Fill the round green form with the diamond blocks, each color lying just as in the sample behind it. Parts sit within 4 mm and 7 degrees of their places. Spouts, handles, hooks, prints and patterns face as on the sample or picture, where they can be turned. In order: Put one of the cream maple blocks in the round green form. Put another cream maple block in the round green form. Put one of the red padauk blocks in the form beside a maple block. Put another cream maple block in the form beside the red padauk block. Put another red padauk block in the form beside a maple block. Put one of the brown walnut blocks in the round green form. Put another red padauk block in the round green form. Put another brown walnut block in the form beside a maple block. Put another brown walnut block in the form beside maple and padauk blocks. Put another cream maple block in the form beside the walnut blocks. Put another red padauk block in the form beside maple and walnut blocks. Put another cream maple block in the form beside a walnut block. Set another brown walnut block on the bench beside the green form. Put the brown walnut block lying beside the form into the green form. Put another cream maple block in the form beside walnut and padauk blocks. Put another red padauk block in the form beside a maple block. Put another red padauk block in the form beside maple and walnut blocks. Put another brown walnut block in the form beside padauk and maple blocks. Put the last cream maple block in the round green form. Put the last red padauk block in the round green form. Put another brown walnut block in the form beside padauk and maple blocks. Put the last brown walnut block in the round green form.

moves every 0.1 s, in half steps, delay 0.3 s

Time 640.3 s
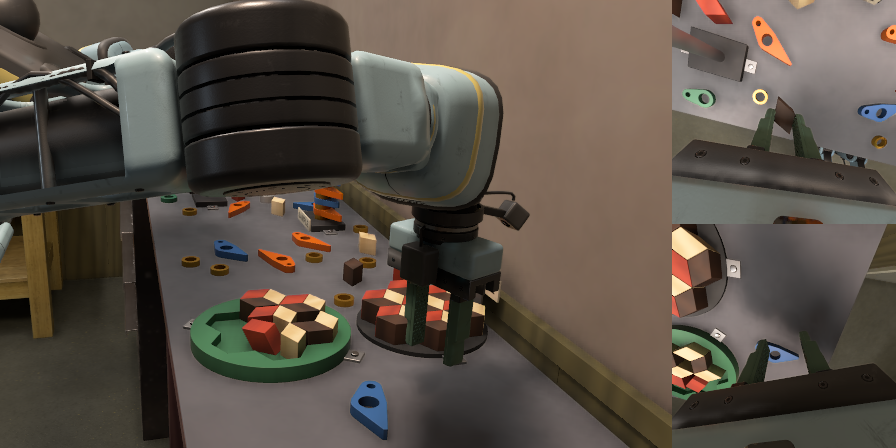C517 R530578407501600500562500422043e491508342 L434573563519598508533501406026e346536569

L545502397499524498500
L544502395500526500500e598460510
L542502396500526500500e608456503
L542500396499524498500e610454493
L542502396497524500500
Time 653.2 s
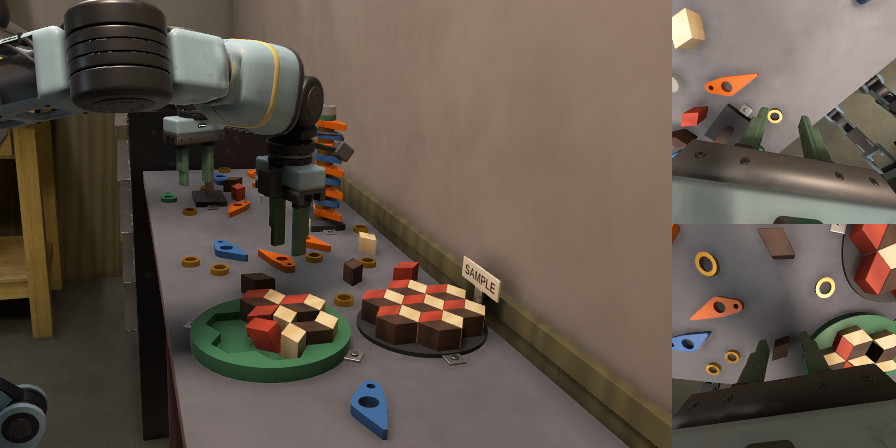C517 R486578483501600500562500422043e447508417 L434577569500600500431500427043e387512630

hold
R496500483501496494489
R494500464501490489500
R494502448502484480500
R493502444503478475500
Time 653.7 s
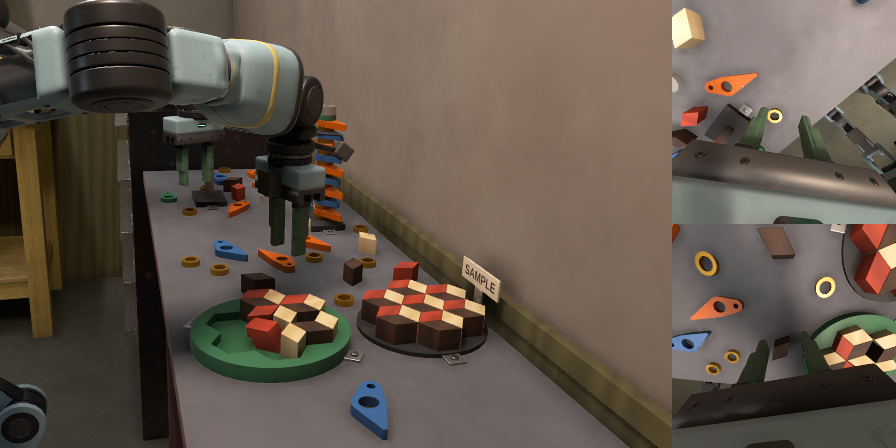C517 R486578482501600500562500422042e447509417 L434577569500600500431500427043e387512630

R493500444504474473500
R493500444506474472500
R493500444506474472500e442538418
R493498447506474472500e435544419
R493500447507476471500
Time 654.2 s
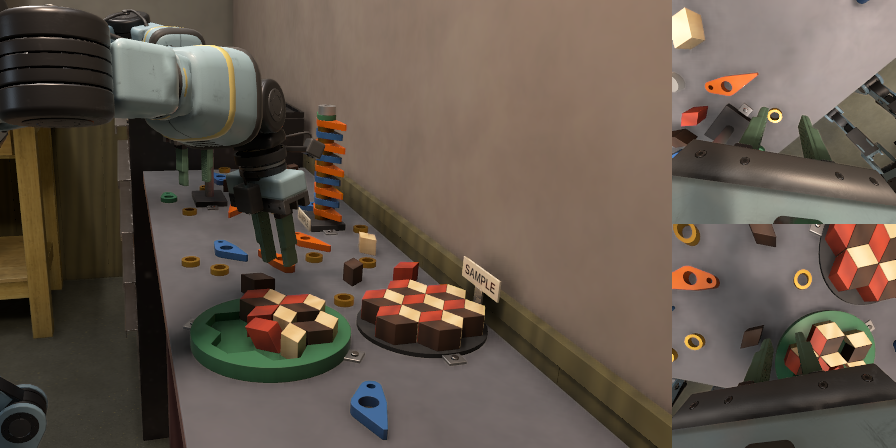C517 R484579468522597505575487435032e438511400 L434577569500600500431500427043e387512630

R492500445509476472500
R490500446510474474500
R491498448511474473500
R491498448513474474500
R490498446513474474500
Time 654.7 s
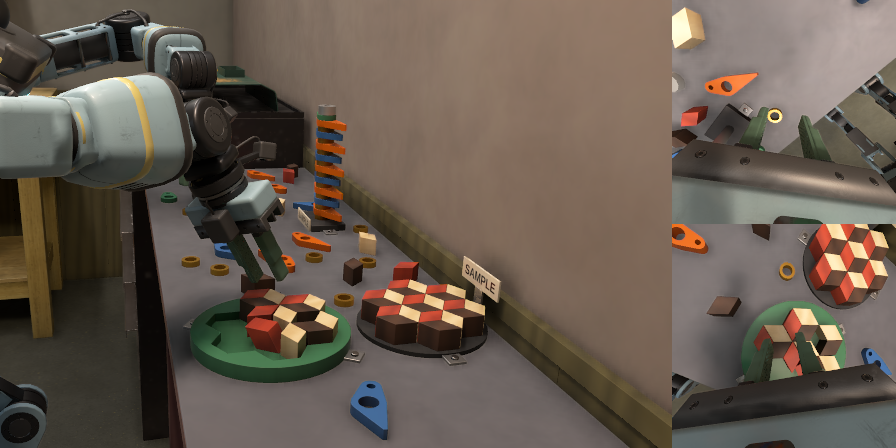C517 R482579453544588520582469452032e419522379 L434577569500600500431500427043e387512630

R490500446514476476500
R488502450514478479500
R491508461510484484500
R494514474505490491500e458524496
R497510487502496496500
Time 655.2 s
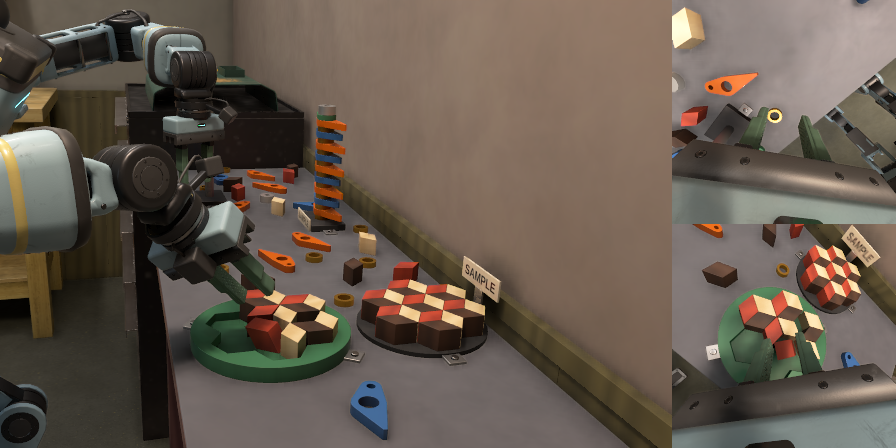C517 R479578438556572541583454467032e391537367 L434577569500600500431500427043e387512630

hold
R500502500500500500500
hold
hold
R503512500
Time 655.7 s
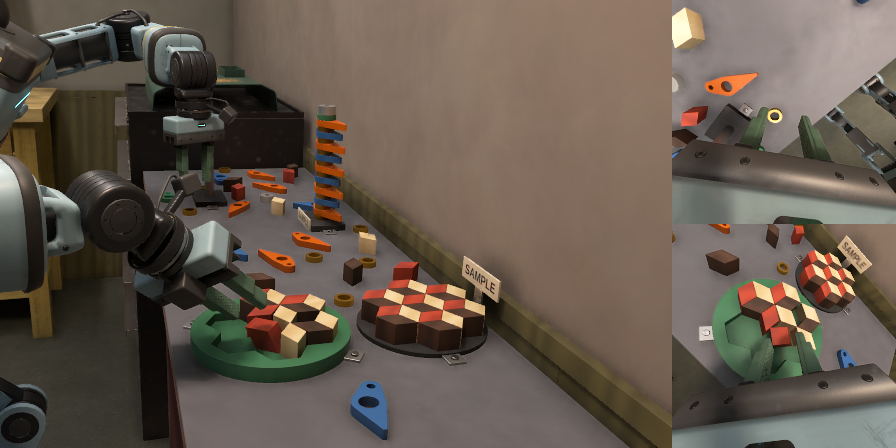C517 R478580433558566548581450470032e381542365 L434577569500600500431500427043e387511630

R504524502
R504526502
R507520502
R511518507e521482501
R514518511
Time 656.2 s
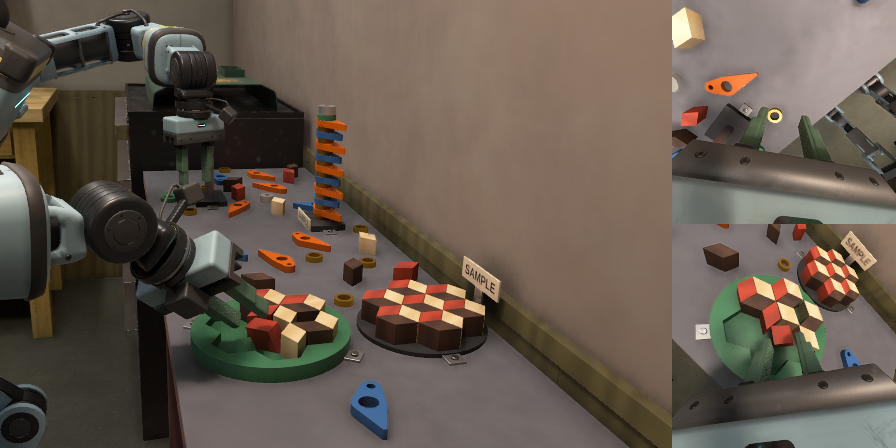C517 R479584433558566548581450471032e382541365 L434577569500600500431500427043e387512630

R513516513
R510510510
R505506503
R503502500
hold
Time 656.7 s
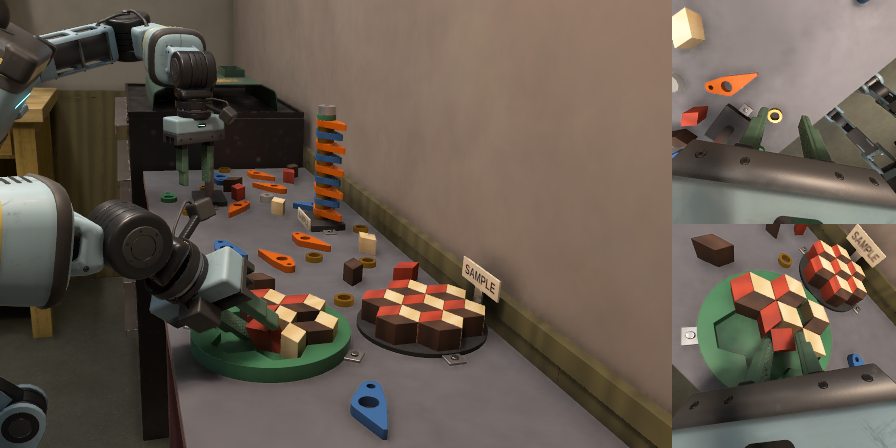C517 R482588436558566548581450471032e387538366 L434577569500600500431500427043e387512630

hold
R500500500500500500491
hold
hold
hold
R500500500500500500496
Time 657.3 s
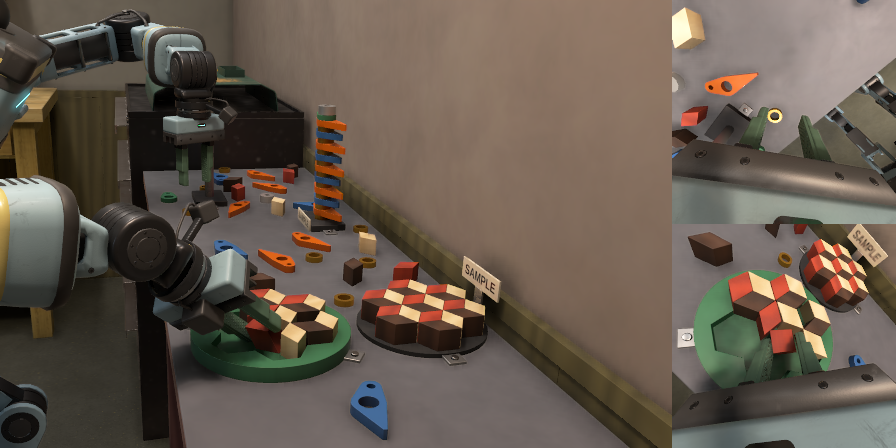C517 R483589436558566548581450470032e389537366 L434577569500600500431500427043e387512630

R499496498
R499488498
R497478500
R498470501
R498462504495502504500
R495460509489504509500
R489466519482506512500
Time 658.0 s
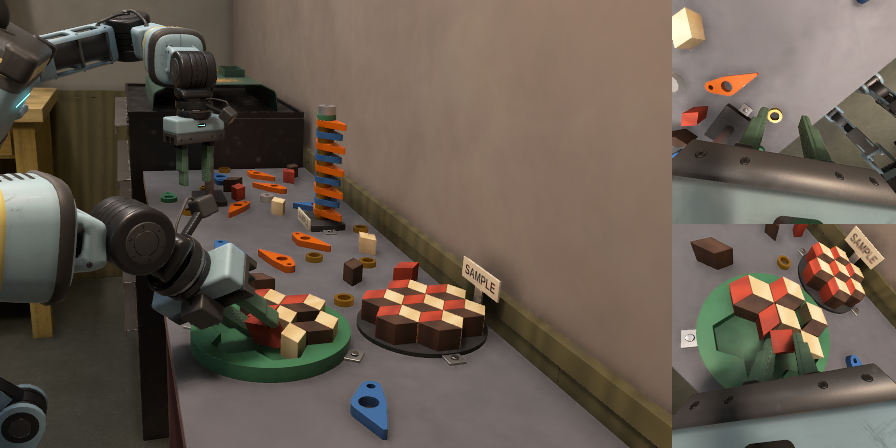C517 R482586436558566547581450471026e388538366 L434577569500600500431500427043e387512630

R486478527475510517500
R485488533472512520500
R482496535469512520500
R480502536468510521500
R479502538469510522500
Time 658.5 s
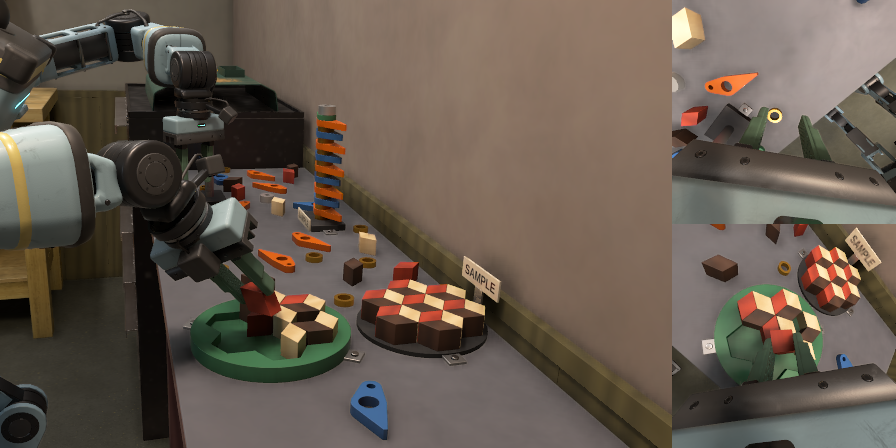C517 R480577439553577536584454472026e394534367 L434577569500600500431500427043e387512630

R479502538472512523500e588452555
R478502536471512521500
R478502536471512521500
R476502537472512523500
R479500538472512523500
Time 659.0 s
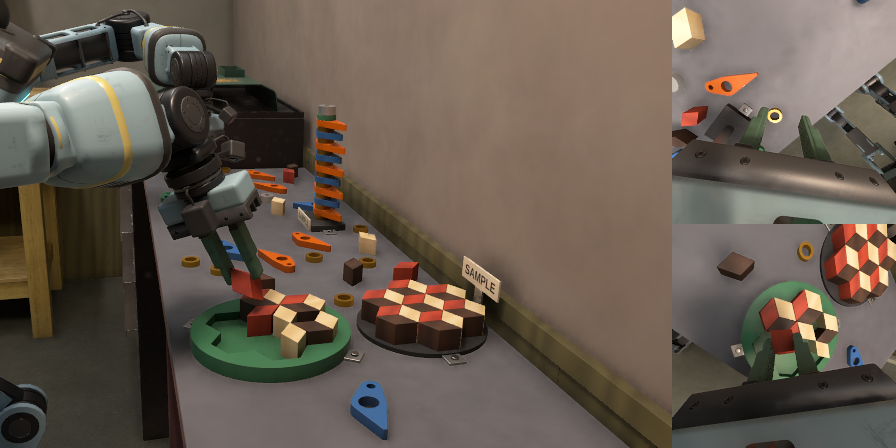C517 R475577450538592507590464475026e417524378 L434577569500600500431500427043e387512630

R477500539469510522500
R477498539469510522500e559466592
R476498537472512523500
R478498536472512523500
R478500536472510523500
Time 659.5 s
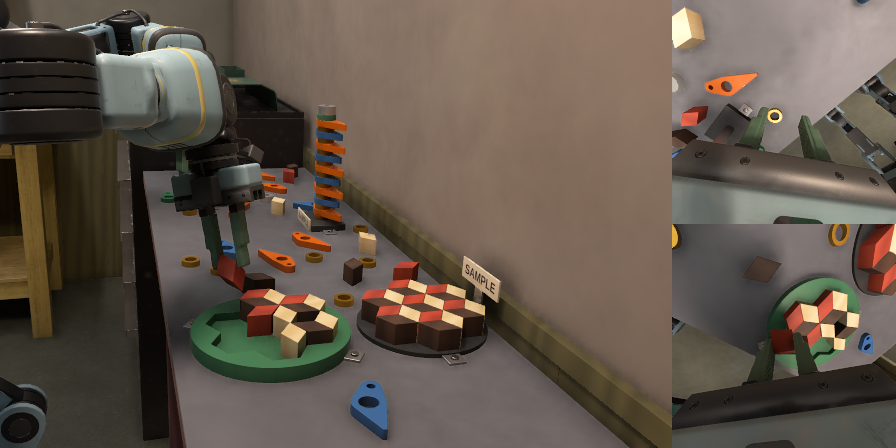C517 R468577460518596477593476473026e438513399 L434577569500600500431500427043e387512630

R478506536472510523500
R478514533472512523500e526498590
R482524525472512523500e520498592
R487532518472510520500
R488540510475510520500
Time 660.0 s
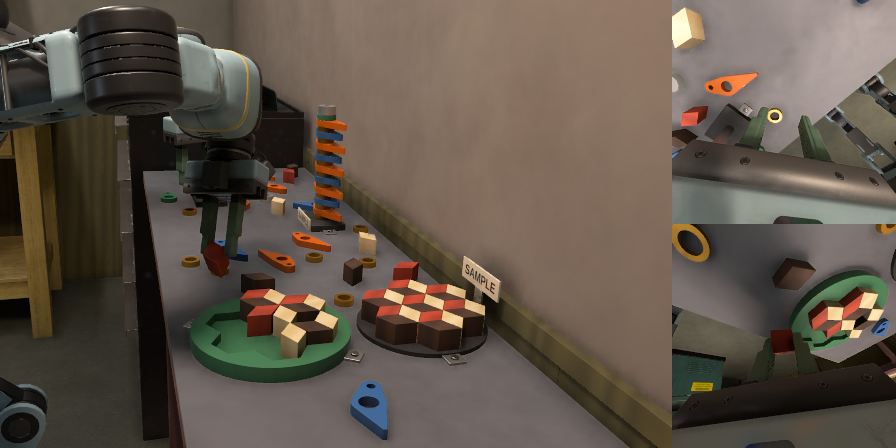C517 R462577470494587452594488468026e450510424 L434577569500600500431500427043e387512630

R491540505478510518500
R496534501483506514500
R497526500489504509500
R497514500
hold
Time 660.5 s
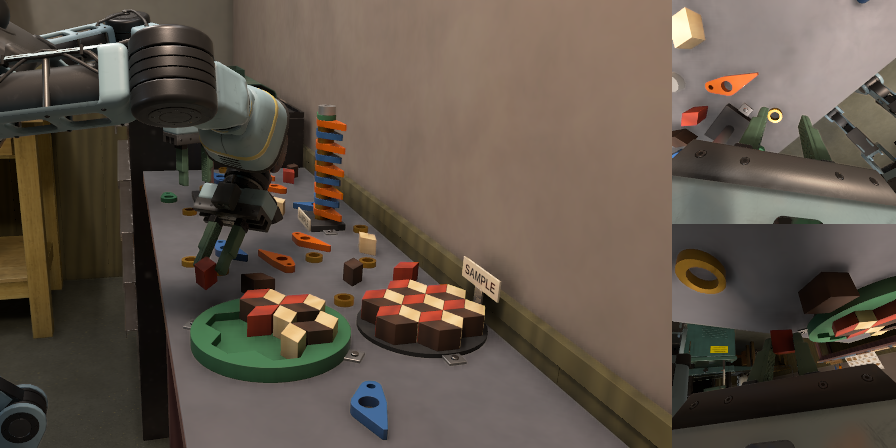C517 R458586475472570434591498459026e454516444 L434577569500600500431500427043e387512630

hold
hold
R502502499
R502504499
R500508500
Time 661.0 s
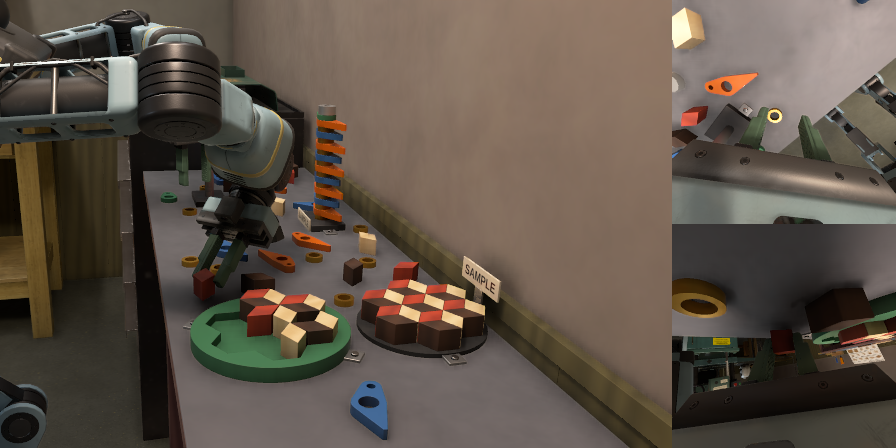C517 R458590475468565431591499458026e455520447 L434577569500600500431500427043e387512630

R500508500
R500508500
R500506500
R500506500
R500508500
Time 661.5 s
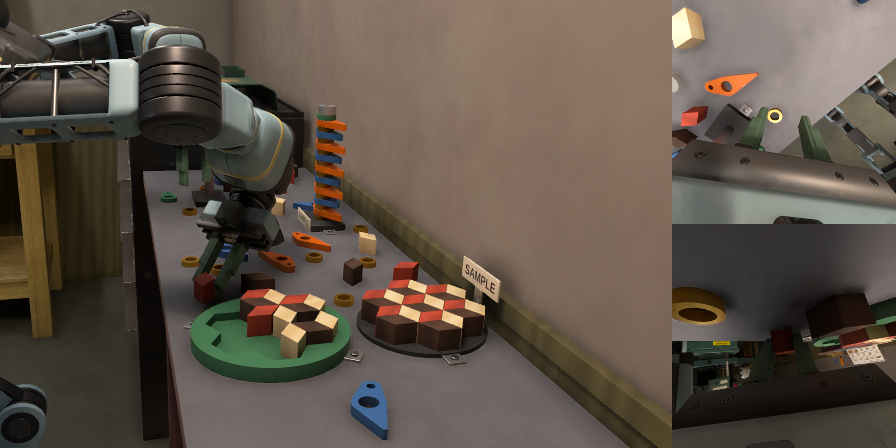C517 R458591475468565431591499458026e455521447 L434577569500600500431500427043e387512630

R500500500
hold
hold
hold
hold
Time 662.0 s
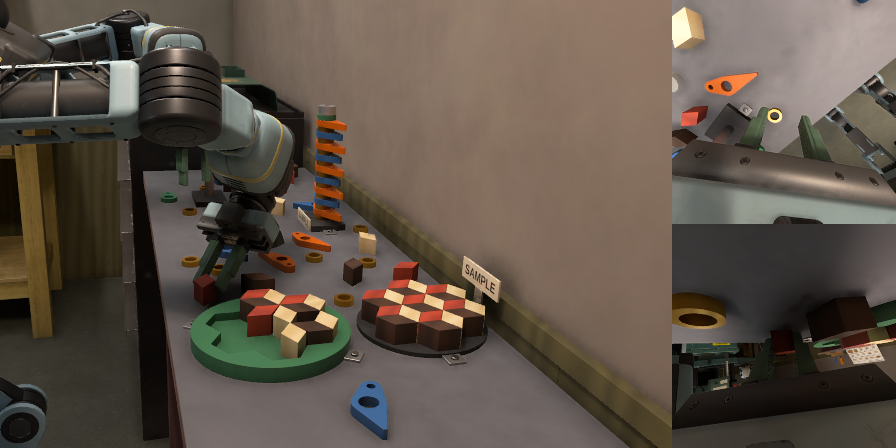C517 R458592475468565431591499458026e455521447 L434577569500600500431500427043e387512630

hold
R500500500500500500510
R500500500500500500509
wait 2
R500500500500500500508
R502492506
R506484511
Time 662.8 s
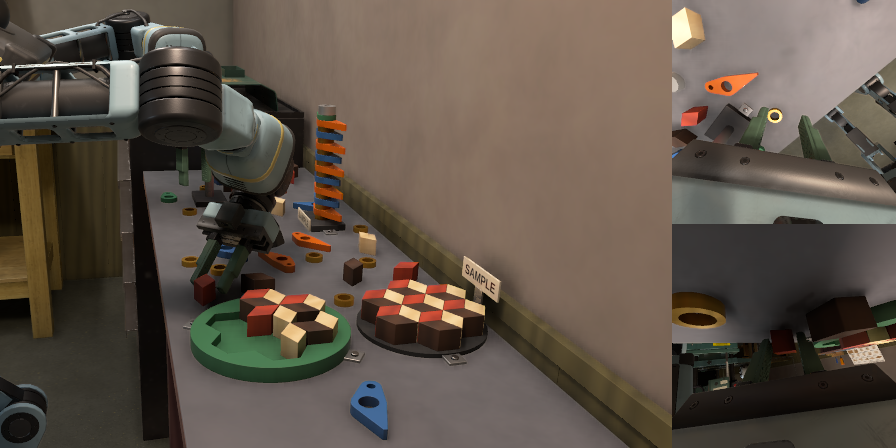C517 R458592475468565431591499458035e455521447 L434577569500600500431500427043e387512630

R506472513e497476513
R504466512e494462518
R503470507e494468512
R503478503
R500482500504500499500
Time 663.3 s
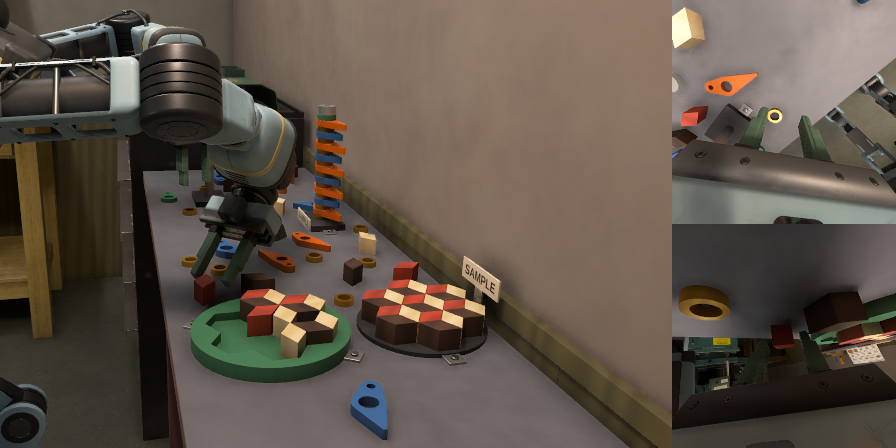C517 R459589477468565431591499458043e455519449 L434577569500600500431500427043e387512630

R501480502512500496500
R501482502521500491500
R501484502527500489500
R500488500530500486500
R499490498531500485500
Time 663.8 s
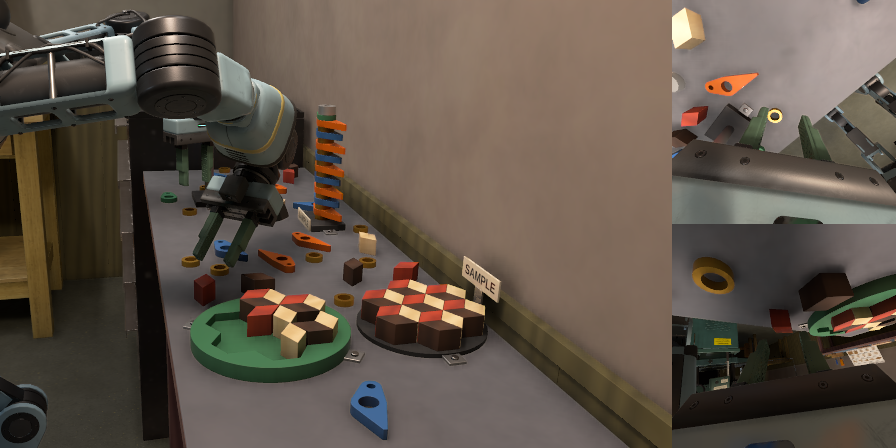C517 R459582478469568434591500458043e454512448 L434577569500600500431500427043e387512630

R497496493531500485500
R496502488531502488500
R494504487531502488500
R496506488531500485500
R496506488531500485500
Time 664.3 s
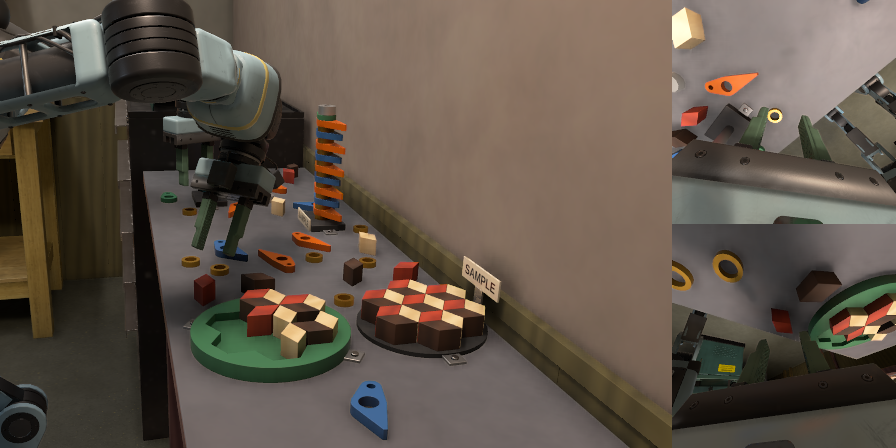C517 R459579477480587456591499458043e451507431 L434577569500600500431500427043e387512630

R496506488531500488500
R497510493528500487500
R497516497528500487500
R498516501521500491500
R501514502513500494500
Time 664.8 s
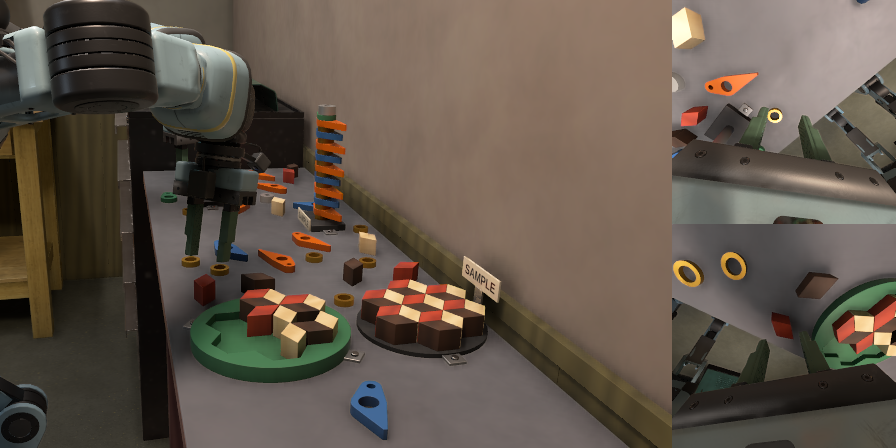C517 R458580474491598481591500457043e444509410 L434577569500600500431500427043e387512630

hold
R500502500502500499500
hold
R500500500
R500502500
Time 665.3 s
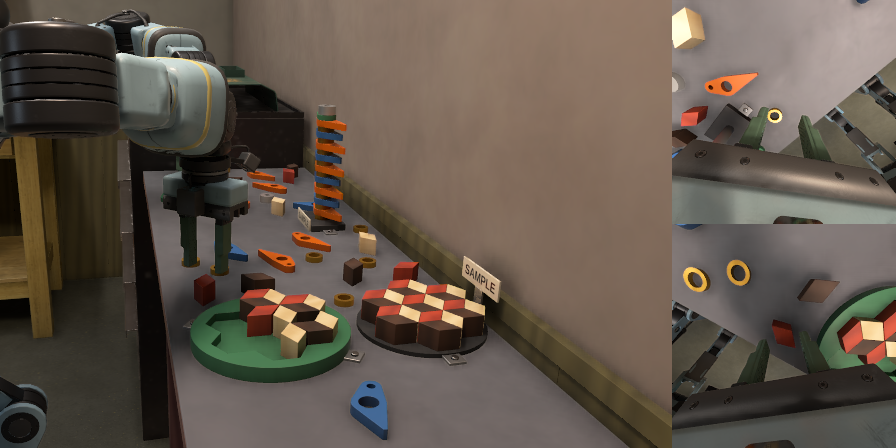C517 R458584474500600500591500458043e439513401 L434577569500600500431500427043e387512630

R500510497
R498520494502500499500
R497524497
R499522498
R500514500
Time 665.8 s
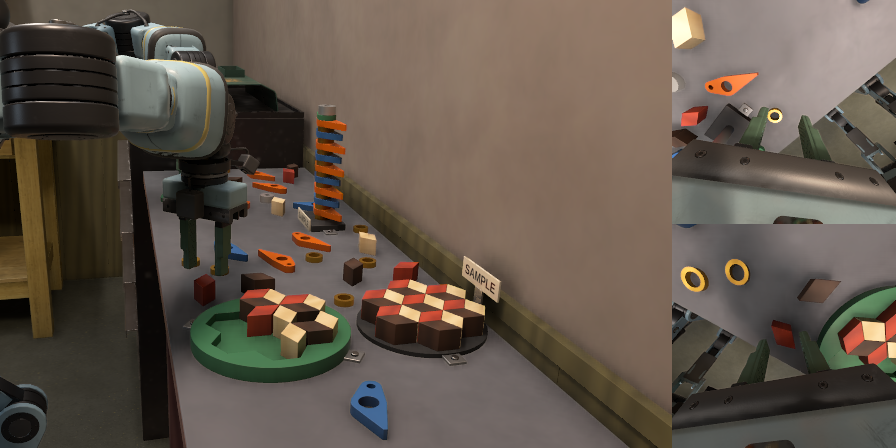C517 R458585473501600500591499458043e439514400 L434577569500600500431500427043e387512630

R500508500
hold
hold
R500500500500500500480
hold
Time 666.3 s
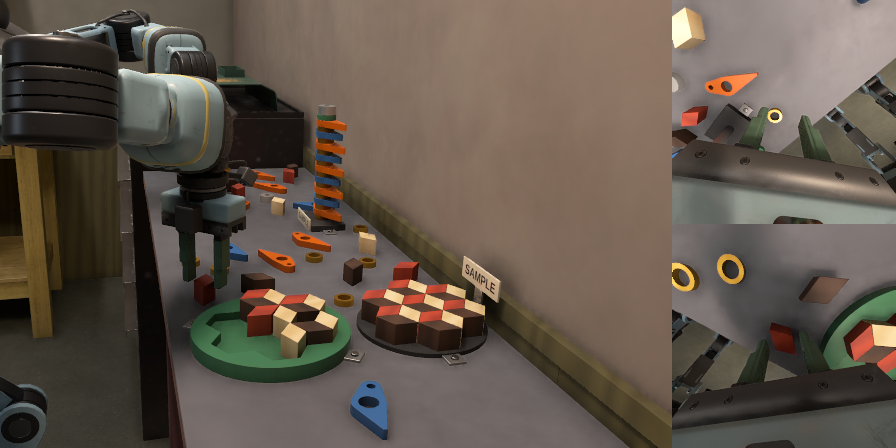C517 R457590473501600501591499458043e439516400 L434577569500600500431500427043e387512630

hold
hold
R500498500
R500484500
R502464499500502500496
R505448496500506500500
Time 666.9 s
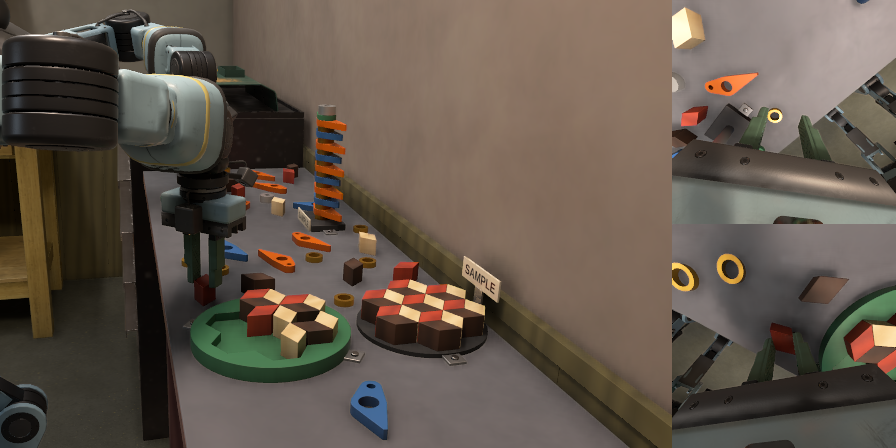C517 R457590473501600501591499458026e439516400 L434577569500600500431500427043e387512630

R512440490500512500500
R526450479498522501500
R540466467498528501500
R548484461500532500500e485498481
R551496459500532500500e487500484
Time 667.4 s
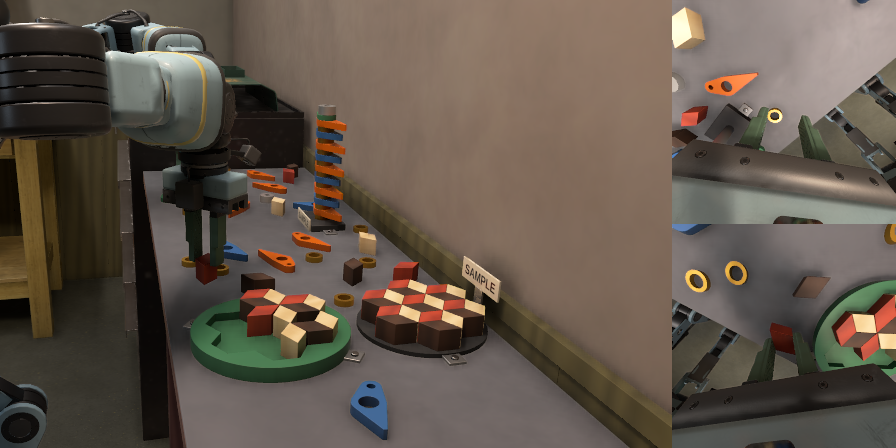C517 R459579472501600501588499453026e437513398 L434577569500600500431500427043e387512630

R553502457500532500500e491502489
R553502457500532500500
R553502457499532498500
R553502457499532498500
R553500457500532500500
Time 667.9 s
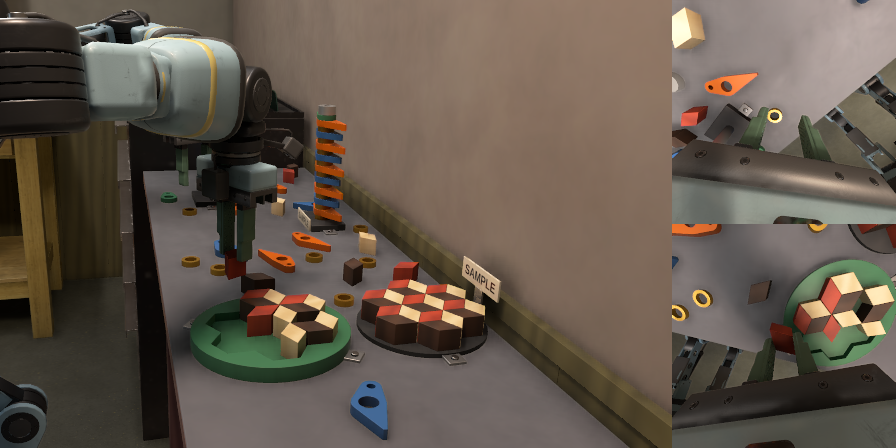C517 R471575462500600501571500430026e434513394 L434577569500600500431500427043e387512630

R553500457500534500500
R553502457499532498500
R551504459499530498500
R540510467500522500500
R525514477500514500500
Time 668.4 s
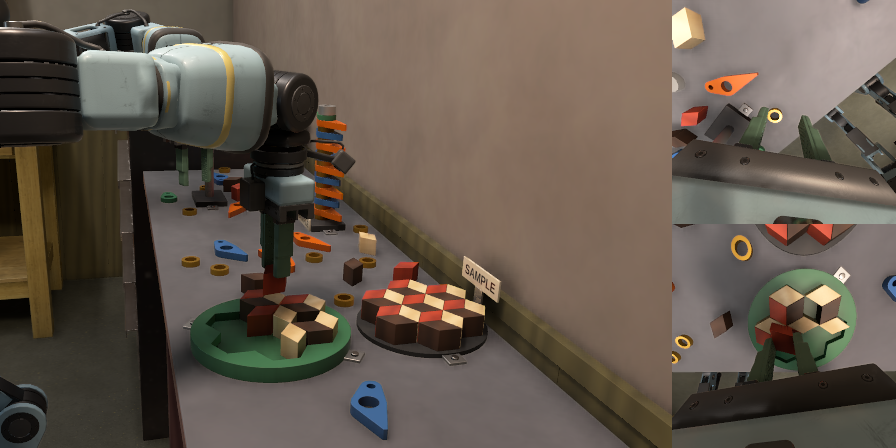C517 R486575450500600501546501411026e433514393 L434577569500600500431500427043e387512630

R512510490499508498500
R503502497
hold
hold
hold
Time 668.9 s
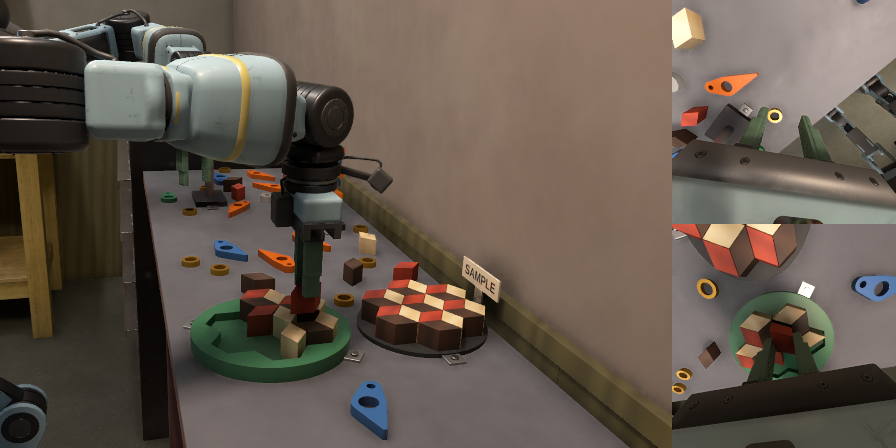C517 R495577442501600500529500404026e434516394 L434577569500600500431500427043e387512630

R500502503499498493500
R501506504499498486500e487494487
R498508504498500481500
R497508503496500483500
R497508503496500483500
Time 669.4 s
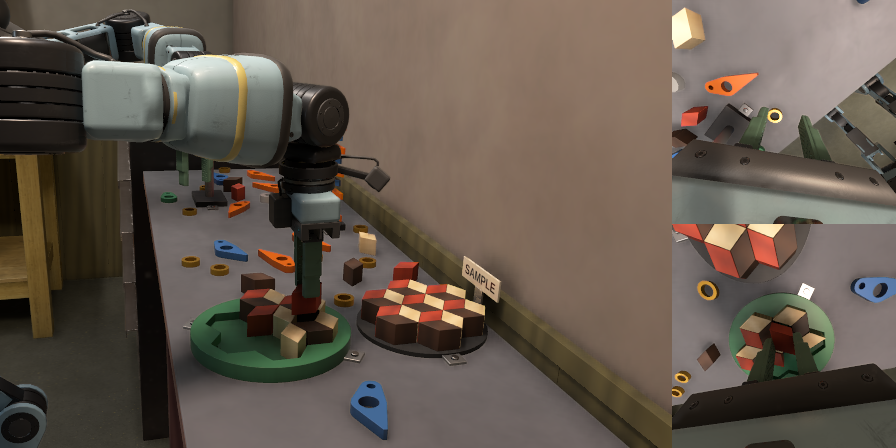C517 R495578442505600500530498404026e434516393 L434577569500600500431500427043e387512630

R498508501
R499508498
R497506497
R496502498
R496500498500500503500
